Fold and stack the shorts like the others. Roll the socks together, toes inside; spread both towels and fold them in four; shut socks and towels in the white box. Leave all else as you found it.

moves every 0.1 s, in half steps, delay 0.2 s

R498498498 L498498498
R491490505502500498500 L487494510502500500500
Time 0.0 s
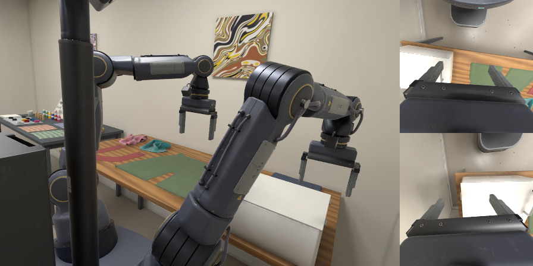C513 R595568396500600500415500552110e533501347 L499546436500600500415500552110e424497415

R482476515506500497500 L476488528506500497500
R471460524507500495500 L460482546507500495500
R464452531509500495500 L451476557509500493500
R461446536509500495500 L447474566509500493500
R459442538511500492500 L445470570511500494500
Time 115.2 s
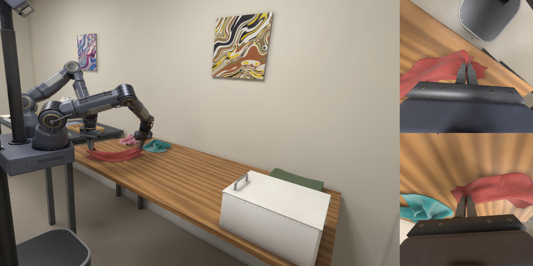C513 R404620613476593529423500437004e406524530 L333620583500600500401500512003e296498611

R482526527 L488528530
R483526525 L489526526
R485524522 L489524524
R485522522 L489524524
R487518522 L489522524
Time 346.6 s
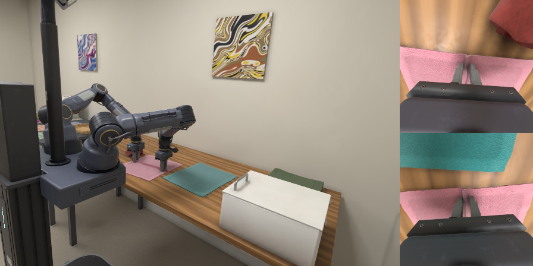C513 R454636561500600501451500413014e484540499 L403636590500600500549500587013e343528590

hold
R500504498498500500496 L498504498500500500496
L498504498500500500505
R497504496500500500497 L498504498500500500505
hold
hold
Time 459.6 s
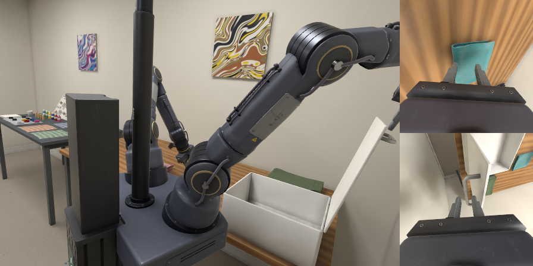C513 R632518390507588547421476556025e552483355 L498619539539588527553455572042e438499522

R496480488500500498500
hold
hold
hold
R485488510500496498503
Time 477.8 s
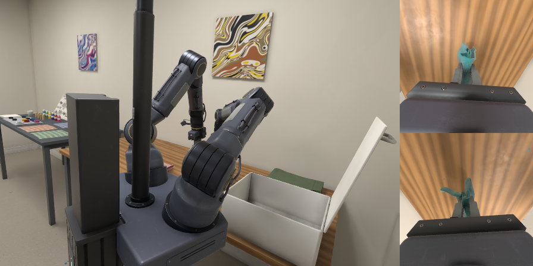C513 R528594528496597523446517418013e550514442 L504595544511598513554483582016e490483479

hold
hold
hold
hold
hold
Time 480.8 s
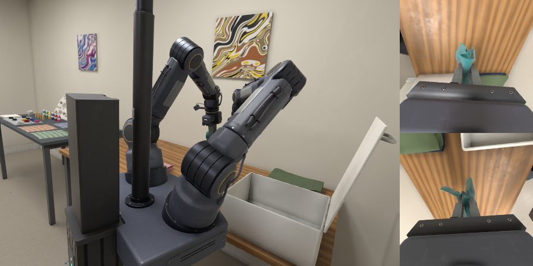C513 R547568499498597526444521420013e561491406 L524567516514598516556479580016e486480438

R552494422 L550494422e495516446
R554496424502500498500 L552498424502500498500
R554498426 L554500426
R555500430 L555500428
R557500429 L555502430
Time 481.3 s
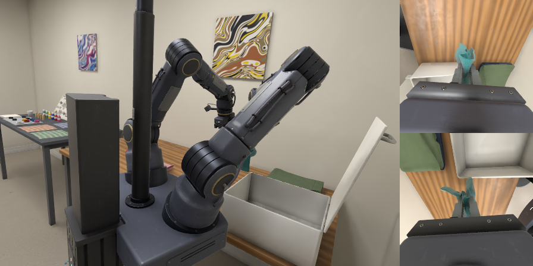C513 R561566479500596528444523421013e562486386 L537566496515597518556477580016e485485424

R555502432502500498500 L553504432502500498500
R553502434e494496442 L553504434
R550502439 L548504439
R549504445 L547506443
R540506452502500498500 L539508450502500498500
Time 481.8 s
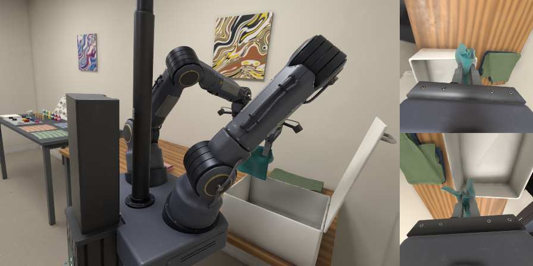C513 R575566461500596529444524421013e560485371 L552566478515597519556476579016e487492414

R535506459 L532508457
R528506466 L526510466502502498500
R522512473502500498500 L521514475502500498500
R517522479503502495500 L518524481504500497500
R512528484 L510532484
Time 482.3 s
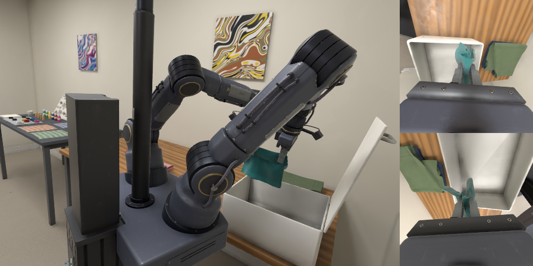C513 R585569450501595530444525421013e558485364 L561568466517597520556474579016e490498409

R505520491502500498500 L503524492
hold
hold
hold
hold
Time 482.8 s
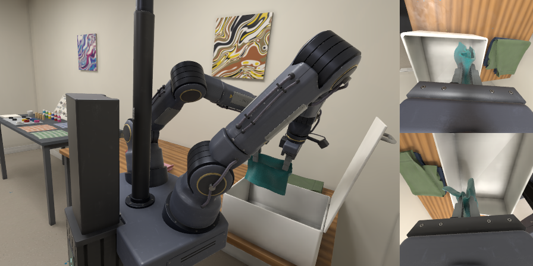C513 R588573447502595532444528422013e559485363 L564573464518596521556472578016e491500407

hold
hold
hold
hold
hold
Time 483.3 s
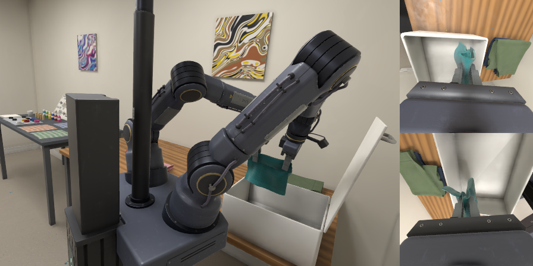C513 R588573447502595532444527422013e559485363 L564573464517596521556473579016e491500407

hold
hold
hold
hold
hold
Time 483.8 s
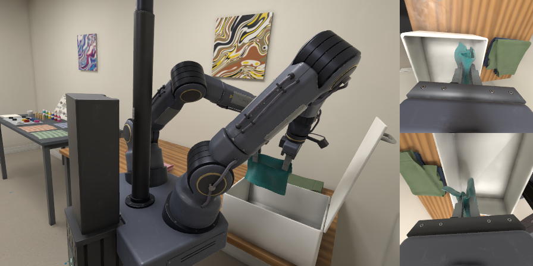C513 R588573447502595532444527422013e559485363 L564573464517596521556473579016e491500407

hold
hold
hold
hold
R498508500 L498508500
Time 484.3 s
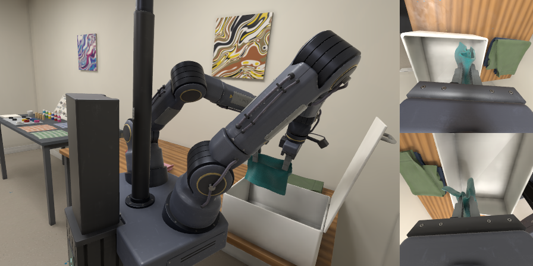C513 R588573447502595532444527422013e559485363 L564573464517596521556473579016e491500407

R500516500 L498516500
R500522498 L498524500
R500524498 L498524500
R500528498 L500528500
R502528500 L500528500
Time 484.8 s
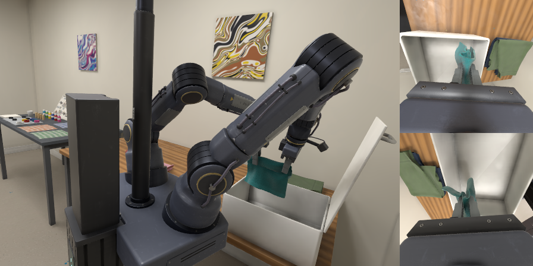C513 R588578447502595531444527421013e561487363 L564578464517596521556473578016e492502407

R502530500 L500530500
R500530500 L500532500
R500532500 L498534500
R500534500 L498534502
R500534502 L500534502
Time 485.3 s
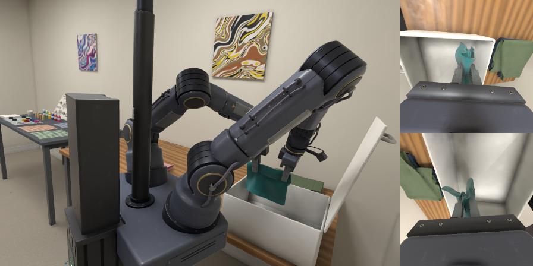C513 R589586447502595531444527422013e565490365 L565586464517596521556473578016e495505406

R503534504 L503534504
R505532509 L505534509502500500500
R510532515502500498500 L508534515
R511530519 L509532519502500498500e522514513
R511530521504500497500 L509530521504500497500e520512513
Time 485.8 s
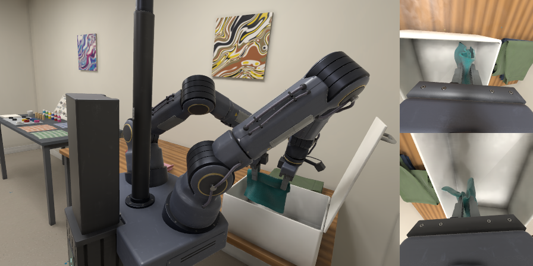C513 R590596449503595532445528422013e570494369 L567596465517596522556472578016e500510407

R508530517 L506530517504500497500
R506530511503502495500 L506528513504500497500
R503530506503502495500 L501530506505500495500
R498528502505500495500 L496530503505500495500
R498528498 L496528499
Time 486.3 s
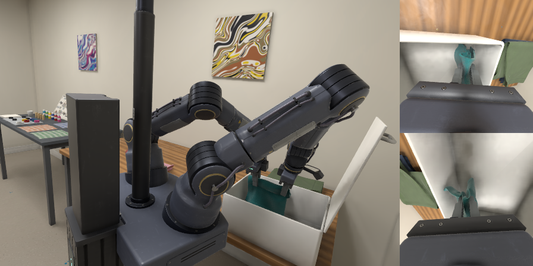C513 R593604452505594534445531423013e575499374 L569604469519595525555469578016e504514409

R495526497504500497500 L495526497504500497500
R493522493 L491522495
R488518488502500498500 L488518489
R486514484 L486514484
R485510480e499498494 L483514480
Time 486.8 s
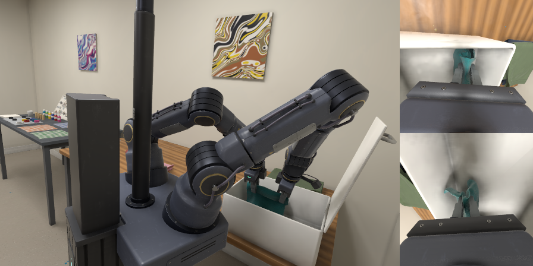C513 R592611451506593537446534423013e576501376 L568611468521594527554466577016e504517407

R483508478e497498492 L481510478
R485506480e495496495 L483506480500500500505
R490504487e498498498
L494500497
hold
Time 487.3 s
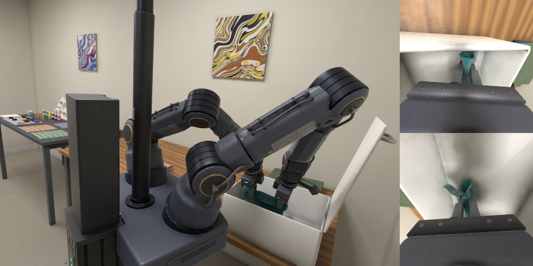C513 R589613446506593537446534423013e575500375 L565613463521594527554466577016e501518403

R498498500
hold
hold
Le501490508
Le504468528
Le508454543
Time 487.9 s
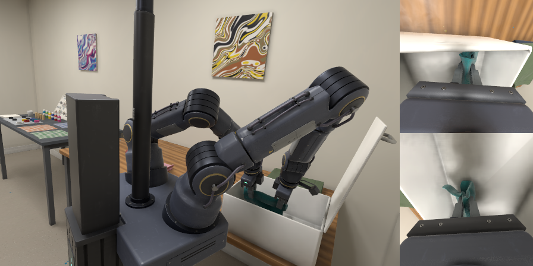C513 R589613446506593537446534423013e575500375 L565613463521594527555466577016e502517404

Le507452550
Le507458548
Le507464548
Le506468546
Le506474544
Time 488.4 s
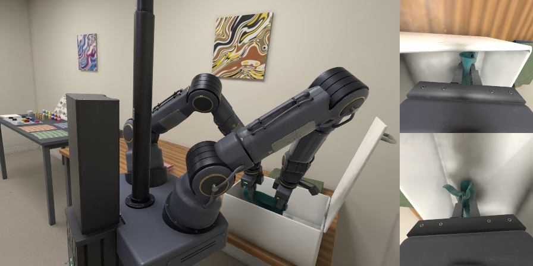C513 R589613446506593537446534423013e575500374 L565613463521594527554466577016e503505416

Le505478538
hold
L498498500
hold
hold
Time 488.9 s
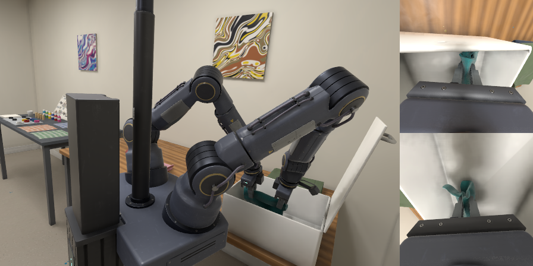C513 R589613446506593537446534423013e575500375 L565613463521594527554466577016e504501423

hold
R493502495498500500500 L491502495
R488506488 L488506489498500500500
R485510482496500503500 L486510484496500503500
R485510482496500503500 L485512482496500503500e501508490
R485514480494500503500 L483514480495500505500e500510486
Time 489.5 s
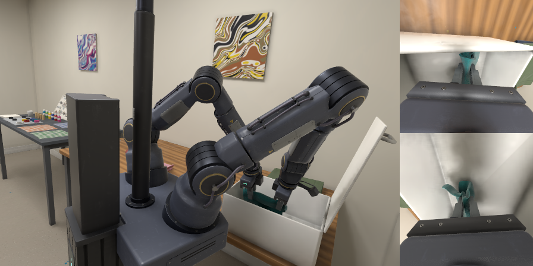C513 R587615444505593535445532423013e575499374 L563615461520595525555468577016e504501423

R483516478492500503500 L481516478495500505500
R483518480493500505500 L481518480493500505500
R485520482493500505500 L483520480493500505500e506508501
R485522482491500505500 L485520482491500505500e508510503
R485522482489500506500 L485522482491500505500e510512503
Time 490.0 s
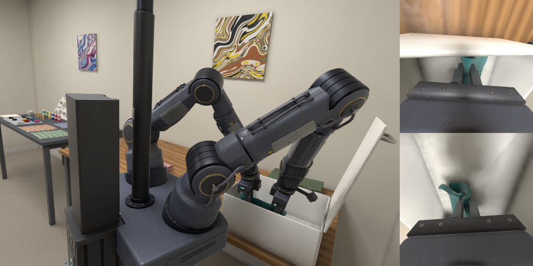C513 R584619439501595530444526421013e576501375 L560619456516597520556474579016e505503421

R488520484491502505500 L486522484491500505500e513510508
R488522486491500505500 L486522486491500507500e515512508
R488522488493500505500 L488522488491500507500e516512510
R490520487493500505500 L488520489493500505500
R492516489494500503500 L491518491494500503500
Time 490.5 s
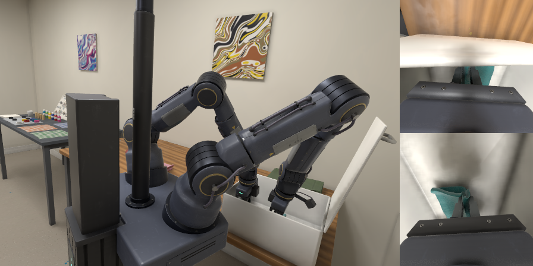C513 R581626435496597522443516419013e579504377 L557626452511599513557483580016e508506422

R493514491494500503500 L491514493494500503500
L494508497
R496502499
hold
R498498500
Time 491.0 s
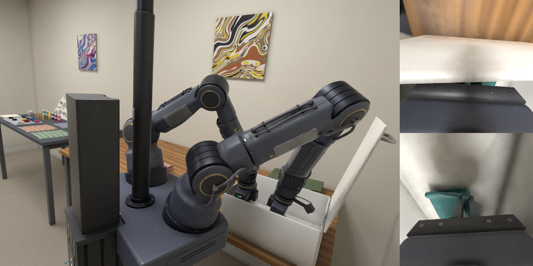C513 R580629433494598519443512419013e580507378 L556629450509599509557487581016e509507424

R498498500500500500518 L498500500500500500515
R498498500 L498498500
R498496500498500500529 L498496500498500502526
L498494502
R500494502498500500533 L498496502498500500524
L498496502
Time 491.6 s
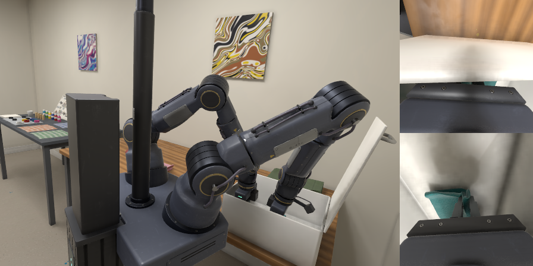C513 R580628433494598519443512419027e580507378 L556628450508599509558488581036e509507424

R498496502500500500515 L498496500500500500510
R496496503500500500500 L498494502
R498494502 L498496500498500500500
R498496500498500500500
R498496500 L498496500
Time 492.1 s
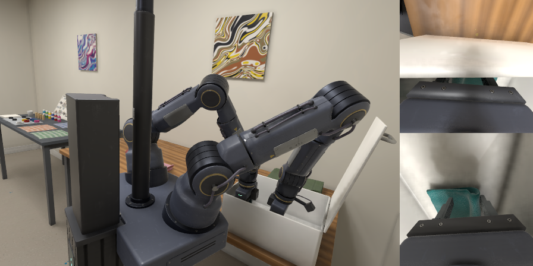C513 R580628434493598518443511419064e580506378 L556628451508599508558489581063e509506425

R498486502 L498486502
R501474504 L501474506
R501464506 L503462508
R501458508 L503456508e482488484
R503454510 L503454508e481488482
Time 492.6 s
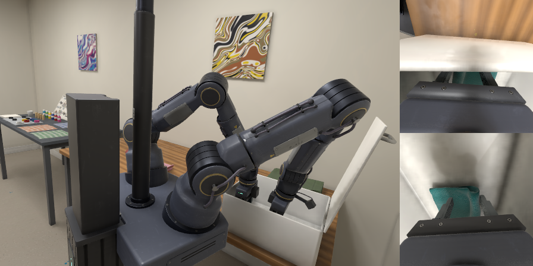C513 R580624434493598517443510419064e579504376 L556624451508599507558489581063e508504425

R503456508 L503456508e483486492
R503460508 L503460508e486484502
R501468506 L501468506e490488501
R501480504 L501480504e496492501
Le500498500
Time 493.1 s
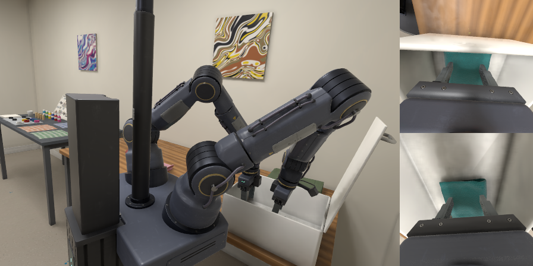C513 R582614436493598517443510419064e575499373 L558613453508599507558489581063e503499423

R498498500
R498498500
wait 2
R496500503 L496500501
L494500503
hold
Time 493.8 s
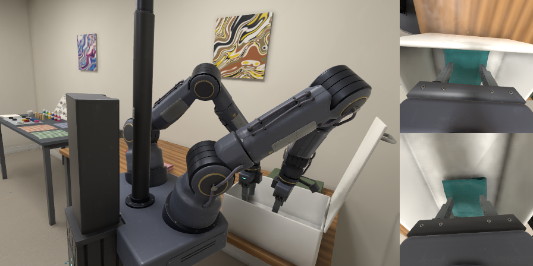C513 R582612437493598517443510419064e575499372 L558612453508599507558489581063e503499423

hold
hold
R499478504 L499478504
R501456510 L501458508
R502440514 L502440512
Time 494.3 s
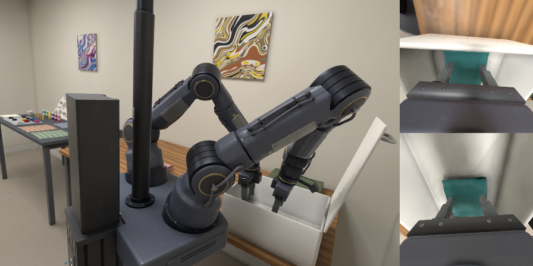C513 R582612437493598517443510419064e574498372 L558612454508599507558489581063e502498424

R502432514500500500503 L504432514500500500503e477484491
R502428516 L504426516
R504428516 L504428514
R502436514 L502438514
R502448512 L502450512
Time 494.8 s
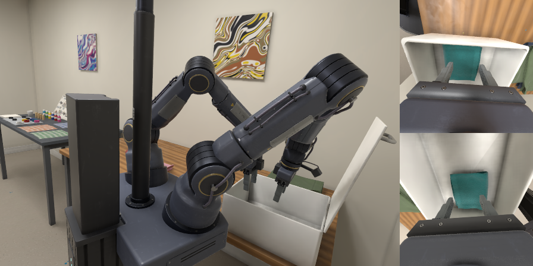C513 R583596440493598517443510419064e568492369 L559596457508599507558489581066e496493423

R499470506 L501470506e495500493
Le501504490
hold
hold
hold
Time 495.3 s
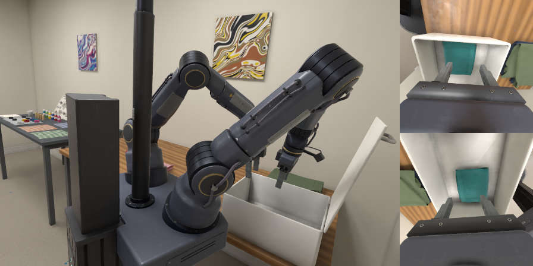C513 R584587442493598517443510419067e565489368 L560587459508599507558489581066e494491422

hold
hold
B498504501
B495512502
B492522504
L492496503500500500500 B489531505
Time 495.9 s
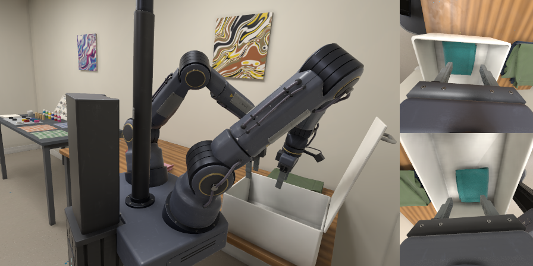C513 R583587443493598517443510419067e564490370 L559587459508599508557489581066e492491424

B486539507
B483546508
B480552510
B477558511
B476563512
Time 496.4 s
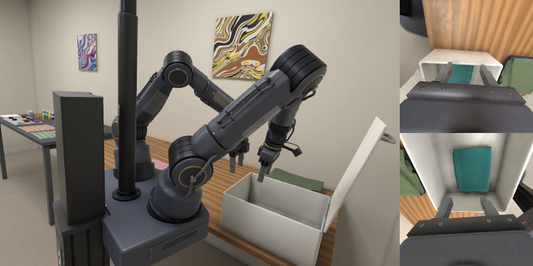C513 R565587456493598517445510417067e545489383 L540587472507599508556490582066e472491435

B475566512
B475567512
B474568512
B474567512
B475565512
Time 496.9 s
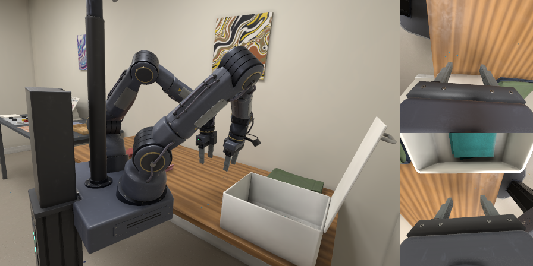C513 R532587478492598517448510415067e515490405 L506587493507599508552490585066e440491454

B477561511
B478558511
L498500500 B480552510
B482546509
B485539507
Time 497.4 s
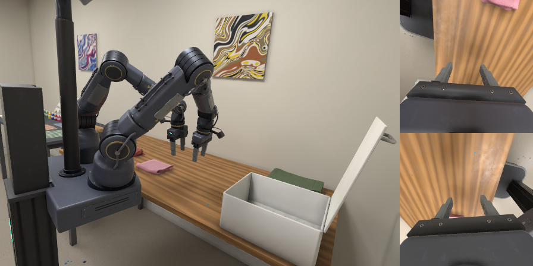C513 R499587497491598516452510413067e486490423 L473587511507599508548490587066e409491469

B489530505
B493520503
B496512502
hold
hold
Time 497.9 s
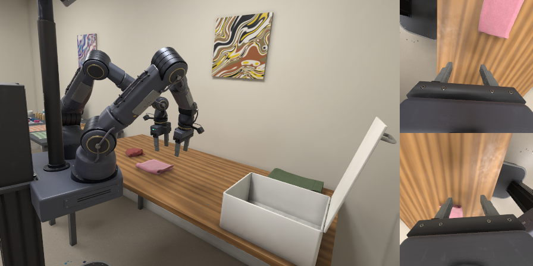C513 R482587507491598516454510412067e473490431 L456587520507599508547490588066e395492476

hold
R482498515 L484500516
R466500533500502500500 L469500537500502500500
R454502547 L457502550
R453504551500504500500 L455502553500502500500
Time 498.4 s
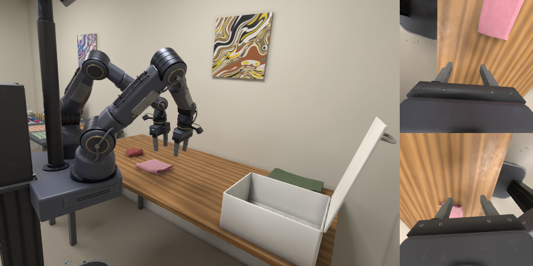C513 R479587509491598516454510412067e473490434 L454587522506599509547489588066e395490478

R449506554 L453506557500504500500
R445510556500504500500 L450510561
R447514556 L450516561500504500500e505494536
R447518556500504498500 L450518561e509498533
R447522556502504500500 L450520560500504500500
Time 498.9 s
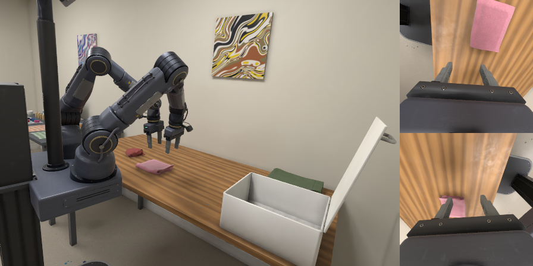C513 R467589523491598516451510414067e474492447 L443589537507599508549490586066e394487487

R449524556502504500500 L453522557
R453526553500504500500 L455528555500504500500
R456528547500504500500 L459530550
R461532542502504500500 L462532546502504500500
R465538539502504500500 L465536541502504500500
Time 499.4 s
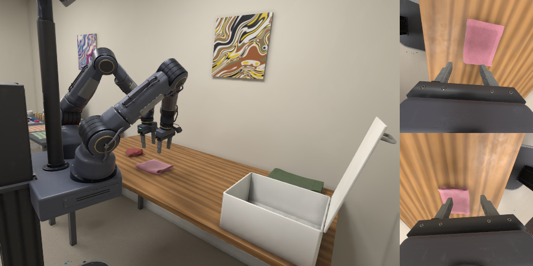C513 R455596537492598516448510415067e472496464 L431596553507599507552490585066e396486499

R469546537 L469546537500504500500
R472552530500504500500 L474554532
R477556525 L478556527500502500500
R481556521 L479556523502504500500
R484552516500502498500 L482552517
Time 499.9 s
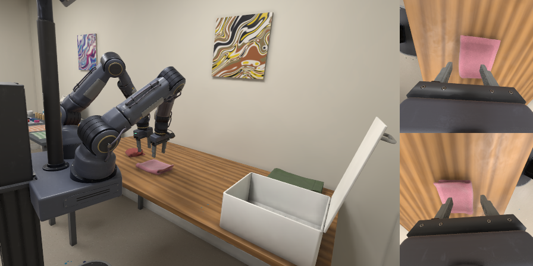C513 R447608547492598517445510417067e469503478 L423608563507599507554490583066e400490513

R486542512 L488542512e507520548
R491524505502502500500 L493526505e503512534
R496508503e506512503 Le502506514
hold
hold
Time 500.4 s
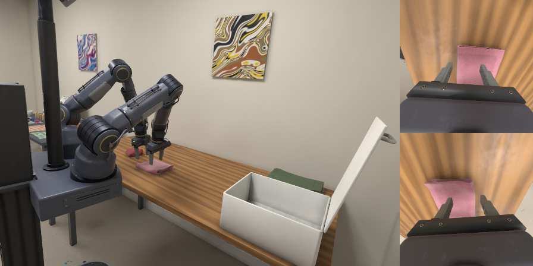C513 R444618551493598518444511418067e468509485 L420619567507599508556489582066e402494522

R500508500 L500510500
R502520500 L500522500
R504532499500498500500 L502532500
R502538502 L502536500500498500500
R502540502500498500500 L502540500
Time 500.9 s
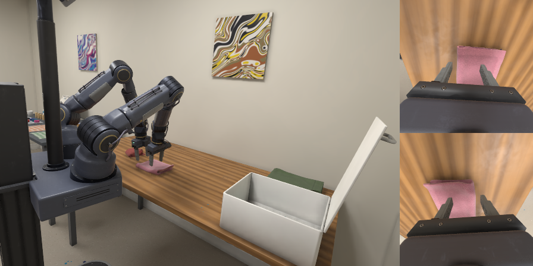C513 R444621551493598518444511418067e468511486 L421622567507599508556489582066e403497524

R502538502500498500500 L502538500500498498500
R504532499500498500500 L502532500500498498500
R502528500 L502528500500498500500
R502518500 L500518498
R500512498 L498512498
